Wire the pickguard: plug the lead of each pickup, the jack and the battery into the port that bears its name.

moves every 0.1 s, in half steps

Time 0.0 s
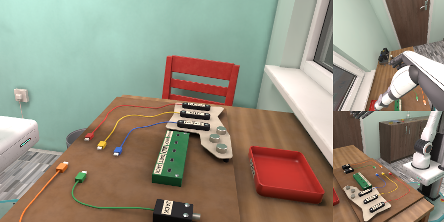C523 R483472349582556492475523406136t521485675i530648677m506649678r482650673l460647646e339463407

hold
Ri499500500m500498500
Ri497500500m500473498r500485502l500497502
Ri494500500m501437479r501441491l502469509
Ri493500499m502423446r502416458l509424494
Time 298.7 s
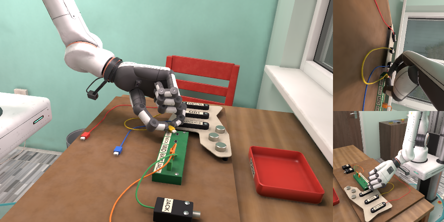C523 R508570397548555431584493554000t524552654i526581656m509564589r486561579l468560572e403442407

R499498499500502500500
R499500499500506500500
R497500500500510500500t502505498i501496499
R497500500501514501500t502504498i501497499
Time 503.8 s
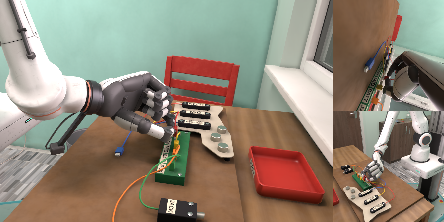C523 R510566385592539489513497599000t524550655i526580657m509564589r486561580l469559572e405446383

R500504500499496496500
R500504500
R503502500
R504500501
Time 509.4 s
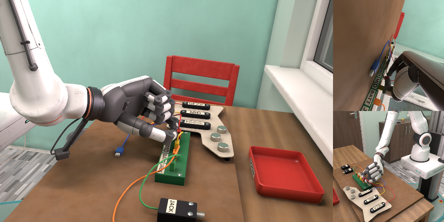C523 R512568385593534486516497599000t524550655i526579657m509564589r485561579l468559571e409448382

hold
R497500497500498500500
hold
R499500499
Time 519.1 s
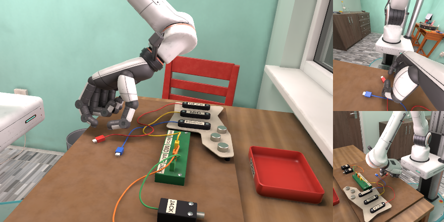C523 R467573396487589457405500530010t525544655i525589657m509562605r486557594l470555584e425456408

R506494497499532499500
R506496497499532499500
R506498497500532500500
R504500496500532500500
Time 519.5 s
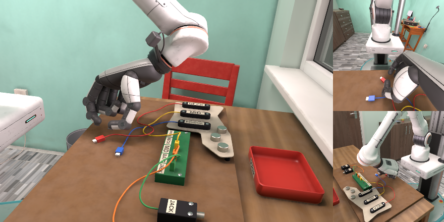C523 R468573396478589460413501550010t525544655i525589657m509562605r486557594l470555584e428458403

R504502496500534500500
R504504496500534500500
R504506496500530500500
R501510499500522500500
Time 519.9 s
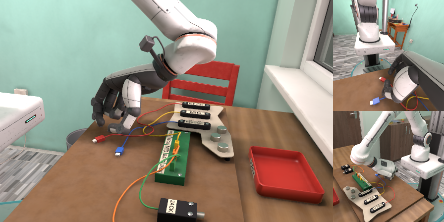C523 R469574395467589468430500571010t525544655i525589657m509562605r486557594l470555584e431460399

R500510497500516500500
R499506499501508499500
hold
hold
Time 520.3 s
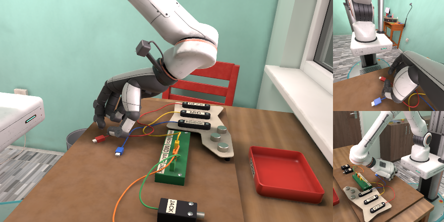C523 R469575395466589470434500575010t525544655i525589657m509562605r486557594l470555584e432460397

hold
R499500499500502500500
R496504496500504500500
R493506493500504500500
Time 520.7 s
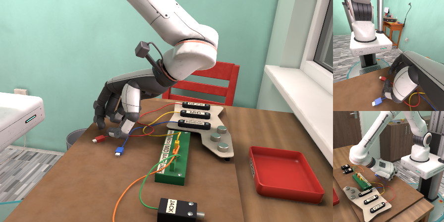C523 R468576395465589471435500576010t525544655i525589657m509562605r486557594l470555584e432460397

R492506491500504500500
R493506493500504500500
R494506491500506500500
R494504494
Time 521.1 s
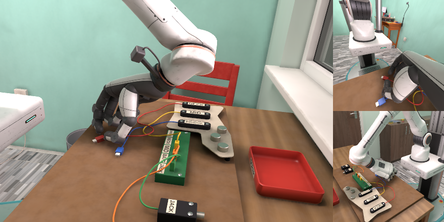C523 R467578393464589472438500578010t525544655i525589657m509562605r486557594l470555584e432461395

R497504497
R497504500
R497504500
R497504500
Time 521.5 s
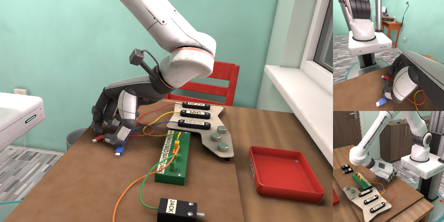C523 R467579393464589472438500579010t525544655i525589657m509562605r486557594l470555584e432461395

R499504499
R499504499
R499504499
R499498499i499500500
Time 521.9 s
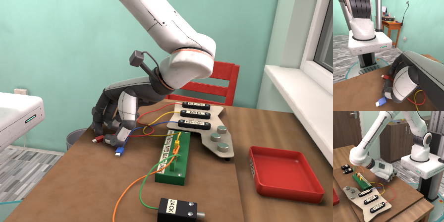C523 R467580393464589472438500579009t525545654i525589657m509562606r486557594l470555584e433461395

hold
hold
hold
hold
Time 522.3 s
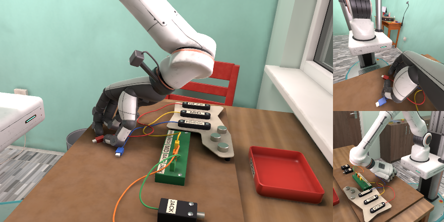C523 R467580393464589472438500579010t525544655i525589657m509562605r486557594l470555584e432461395

hold
hold
Ri500499499
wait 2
Rt500505500i501496500
hold
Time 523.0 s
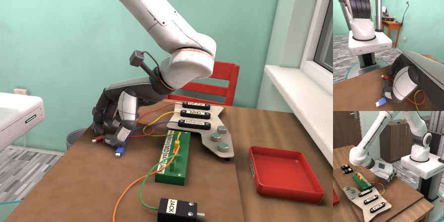C523 R467580393464589472438500579006t525547655i525587656m509562605r486557594l470555584e433461395

Ri500496501
Rt499503500i500495500
Ri500495500
Rt500503500i501495500
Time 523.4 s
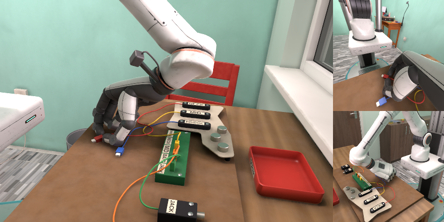C523 R467580393464589472438500579001t524550655i525583657m509561605r486557594l470555584e433461395

Rt500499499i500499499
Rt500502498i500497498m500500498r500500498l500500499
Rt501506497i501494496m500499495r500500496l501500496
Rt501506498i501495498
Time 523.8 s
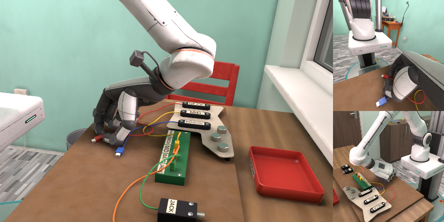C523 R467580393464589472438500579000t525550654i526581656m509561603r486557592l470555583e433461395

Rt500504499i500497499m500500495r500500496l501501496
Rm500500495r499500496l501501496
Rt500503499r499500496
Rm500500496r500501496l500501497
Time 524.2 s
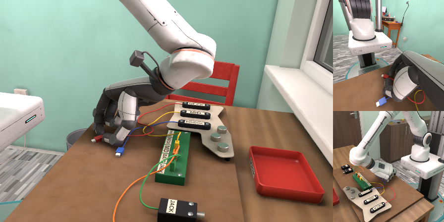C523 R467580393464589472438500579000t525551654i526581656m509561597r486557586l470556577e433461395

Rm500500496r500501496l500501497
hold
Rm500501497r499501497l500501498
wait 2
Rm500502499r500502499l500501499
hold
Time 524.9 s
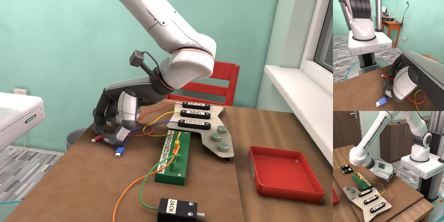C523 R467580393464589472438500579000t525551654i526581656m509564591r486560581l469559573e433461395

hold
Rt500502499i500498499m500499500
Rt500499500i500499500r500499500l500499501
Ri500501500
Rt500498500i500502500
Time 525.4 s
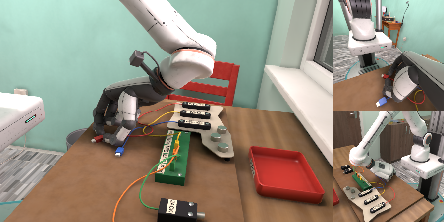C523 R467580393464589472438500579001t524549655i526581657m509563591r486559581l468558574e433461395

Rt500498500i500503500
Rt500497500i499503500
Ri499504500m500499504r500499503l501500502
Rm500499508r500499506l500500504
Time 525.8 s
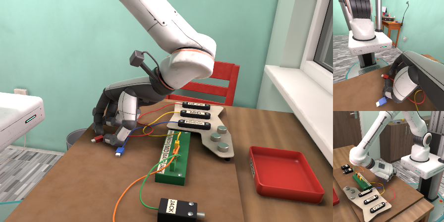C523 R467580393464589472438500579006t524547654i525586657m509562593r486558583l469558575e433461395

Rm500499510r500499505l500500505
Rm500500509l501498507
Rm500500503r500500503l502497504
Rm500501503r500500503l501498504
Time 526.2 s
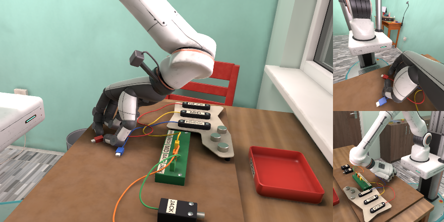C523 R467580393464589472438500579007t524546654i525587657m509561602r486557588l470556582e433461395

Rr500500503
Rr500500503
Rr500500503
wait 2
R496496499
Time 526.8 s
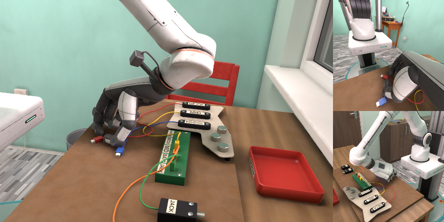C523 R467580393464589472438500579007t524546654i525587657m509562604r486557593l469555584e433461395

R493496498
R492496497
R492498494m499500501r500500501
Rl501500501
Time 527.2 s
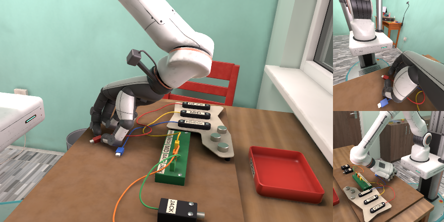C523 R466579392464589472438500579007t524546654i525587657m509562604r486557593l469555584e432460395

R496500499
Rm500500501
hold
hold
Rt500505500i501495500
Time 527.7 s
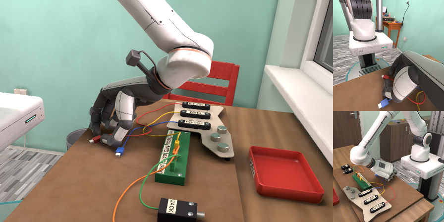C523 R466579392464589472438500579007t524546654i525588657m509561605r486557594l470555585e432460395

hold
Ri501495500
Rt500503500i500495500
Rt500499500i500498499
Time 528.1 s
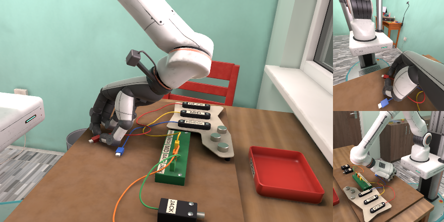C523 R466579392464589472438500579001t524550655i526583657m509561605r486557594l470555585e432460395

Rt501502498i501496497m500500497r500500498l500500498
Rt501506496i501493495m500500495r500500496l501500496
Rt501508496i501493496r500500496
Rt501508497i501493498m500500495r500500496l501501496
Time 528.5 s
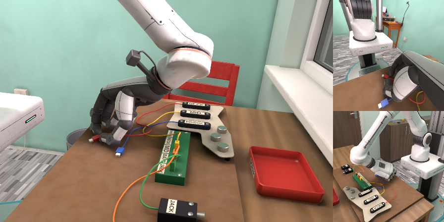C523 R466579392464589472438500579000t525551654i526581655m509562601r486557590l470556581e432460395

Rm500500496r500500496l501501496
Ri501493497m500500496r500500496
Rt500509497i501492497m500500496r500501496l500501497
Rm500500496r499501496l500501497
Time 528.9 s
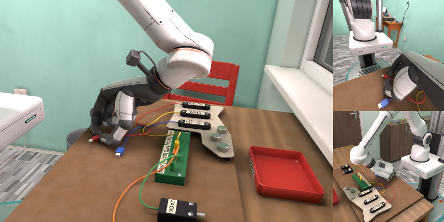C523 R466579392464589472438500579000t525551654i526580656m509562596r487557585l470557577e432460395

R500494500503502497500m500500496r499501496l500501497
R501482499507504493500i502492496m500501496r499501496l500501497
R503474497513506487500
R507472496517510480500m500502498r500502498l500501498
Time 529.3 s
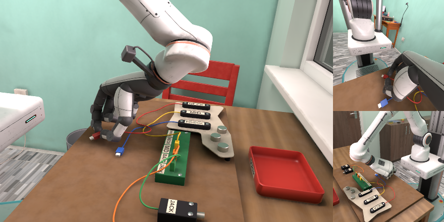C523 R466577392467591476440499580000t524551654i526581657m509562591r486558581l469558574e428458393

R510472496522514476500
R513474496523514475500
R516474496522514473500t501508496m500500499r499502499
R518476496520514472500
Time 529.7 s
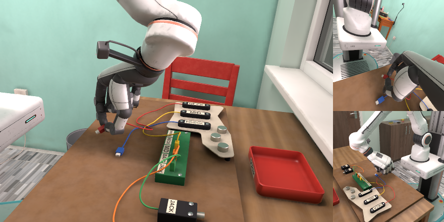C523 R471571392485599495448496586000t524551654i526581657m509564590r486560580l469559572e418451390

R523476495519516471500
R526476495516516470500
R526476495516516470500
R526480495514514472500
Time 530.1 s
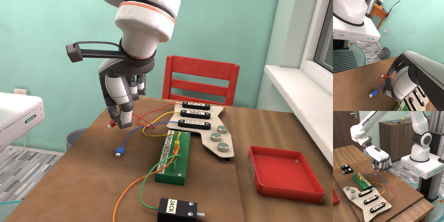C523 R478566392508599509458495591000t524551654i526581657m509564589r485561579l469559572e409447388

R528480495513516470500
R530482496512516469500
R531482495510518468500
R531484495509518469500
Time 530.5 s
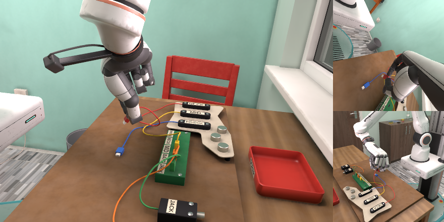C523 R485562391529595515467496594000t524551654i526581657m509564589r485561579l469559572e402444387

R531486495506518469500
R534488495506518469500
R534488495505520468500
R533490496503520469500
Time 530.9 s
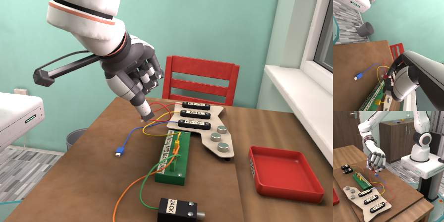C523 R495558389555583513482497598000t524551654i526581657m509564589r485561579l469559572e396442388

R533492496503520469500
R534496498502522467500
R531498498500522469500
R528502498499522470500
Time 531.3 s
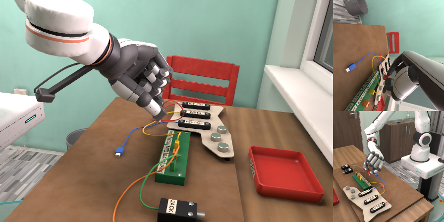C523 R504556387574568503498498600000t524551654i526581657m509564589r485561579l469559572e392441390

R531508498499520473500
R531512498496518479500
R525520497497512486500
R518530499
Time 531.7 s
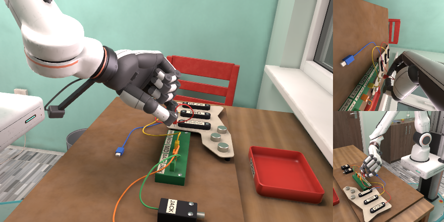C523 R511558386582556492510500599000t524551654i526581657m509564589r485561579l469559572e395442389

R513530499500500497500
R504524501
R499516501t502509496i501492496
hold
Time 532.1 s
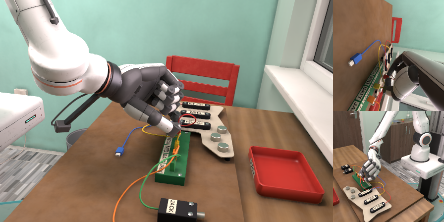C523 R513564385583555491511500599000t524551654i526581657m509564589r485561579l469559572e401444387

R497500500
hold
hold
R500500500494500503500
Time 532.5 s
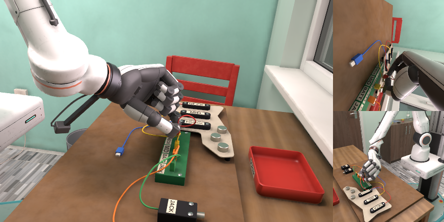C523 R513564385583555491511500599000t525551654i526581657m509564589r485561579l469559572e401444387

R500502500489500503500
R501504501487500504500
R501504499487500504500
hold
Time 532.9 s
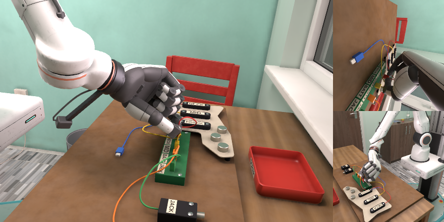C523 R513566385582556486511509599000t525551654i526581657m509564589r485561579l469559572e399443389

R499500499
hold
hold
hold
R497502500
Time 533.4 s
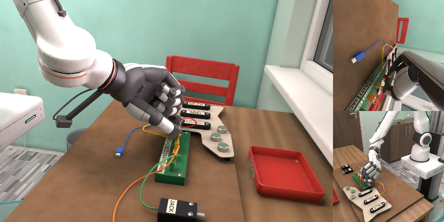C523 R513566385581556486511510599000t525551654i526581657m509564589r485561579l469559572e399443389

hold
R499502499500502500500
R500502497
R500502500500500500500
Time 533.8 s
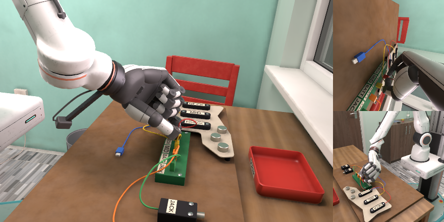C523 R513567385581556485511510599000t525551654i526581657m509564589r485561579l469559572e399443389

R499500501500496500500t501509496i502491495
R499500501500498500500
R499502499500504500500
hold
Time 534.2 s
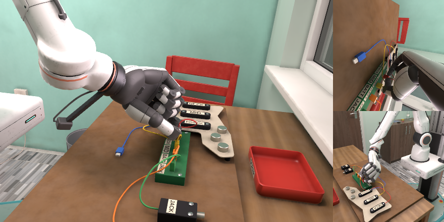C523 R513567385581556485511510599000t525551654i527581656m509564589r485561579l469559572e400443389

R499502499500500500500
R500502500500498500500
hold
hold
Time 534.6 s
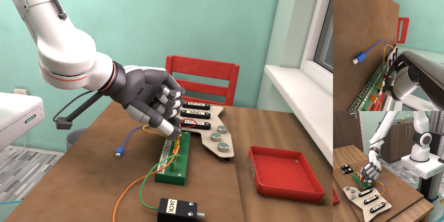C523 R513567385581556485511510599000t524551654i527581656m509564589r485561579l469559572e400443389

R499502499500502500500
R500502500500504500500
R500502500500506500500
R500502500500506500500
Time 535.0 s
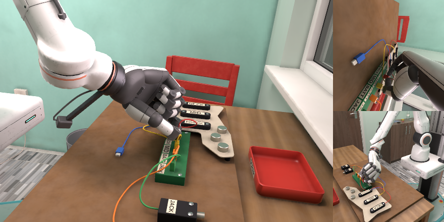C523 R513567385581557483514510599000t524551654i527581656m509564589r485561579l469559572e399443389

R500504500500506500500
hold
hold
hold
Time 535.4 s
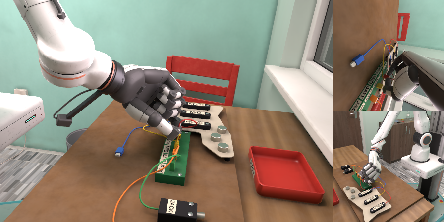C523 R513567385580557481516510598000t524551654i527581656m509564589r485561579l469559572e399443390

R499504499499498499500
hold
R500504500500500500500
hold
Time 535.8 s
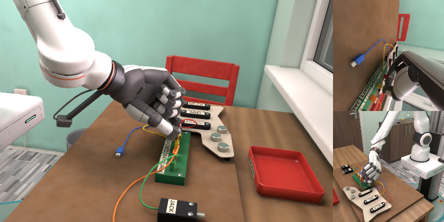C523 R513567385581556481516510598000t524551654i527581656m509564589r485561579l469559572e399443390

Rt501511496i501489495
Rt502515493i502485492m500500501
R499504501t502516493i502484492
hold
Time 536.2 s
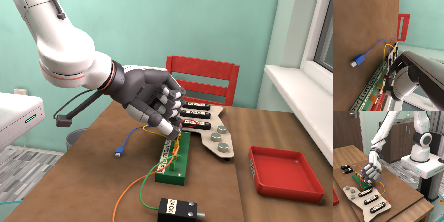C523 R513567385581556481516510598000t524552654i526580656m509564590r485561579l469559572e399443390

R500504503
hold
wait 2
Rt504519490i504481489
Rt505526486i506475484
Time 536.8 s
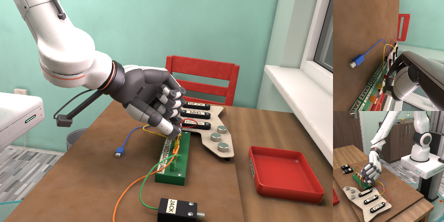C523 R513567385581556481516510598000t523552654i526580657m509564590r485561579l469559572e399443390

Rt505527485
R499506501i506474483m500500499
R499508501
hold
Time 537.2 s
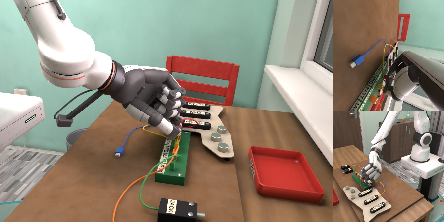C523 R513567385581556481516510598000t523552654i526580657m509564589r485561579l469559572e399443390

hold
hold
hold
R497510500500498500500
hold
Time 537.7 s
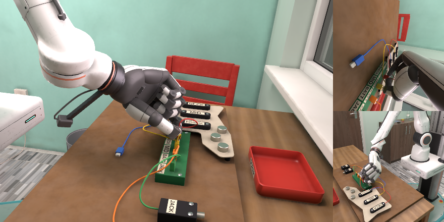C523 R513567385581556482515510598000t523552654i526580657m509564589r485561579l469559572e399443389

R497510500500498500500
R497512500
hold
hold
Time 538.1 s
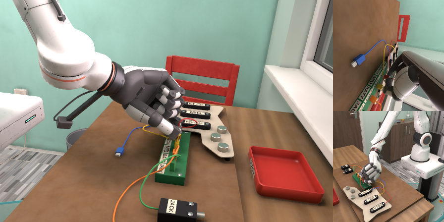C523 R513567385581556483514510598000t522552654i526580657m509564589r485561579l469559572e400443389

hold
hold
hold
hold
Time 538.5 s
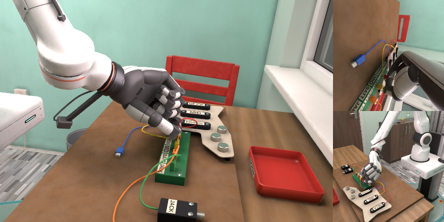C523 R513567385581556483514510598000t522552654i526581657m509564589r485561579l469559572e399443389

R499508499
R499506499t506523488i505477486
R499504499t505521490i504479488
Rt505519491i504480489
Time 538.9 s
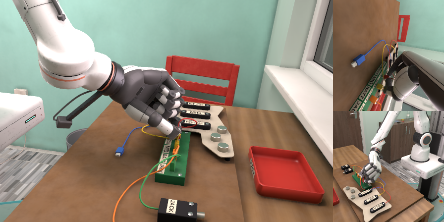C523 R513567385581556483514510598000t523552654i526580657m509564589r485561579l469559572e399443389

R499504499t504518491i503482490
R499504496t503517492
Rt503516492i501483491
R499504496i498484491
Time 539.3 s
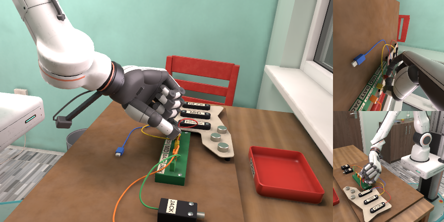C523 R513567385581556483514510598000t523552654i531580657m509564589r485561579l469559572e399443389

Rt504515493
R499502499
hold
Ri503484491
